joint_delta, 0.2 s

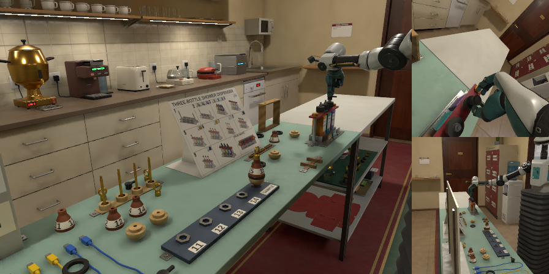R joints 38 47 37 2 -69 65, 388 -767 207, 0 0 -100, -6 -100 0, 34, tips 15 23 125, 24 72 126, 6 71 125, -10 41 65, -21 39 59. Torso joints 459. Base. Camera 348 835 459, 39 -87 -29, -92 -40 -3

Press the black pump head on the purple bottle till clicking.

R457525555566518426499t500500500i500500500m500501500r500500501l500500500 B500500500
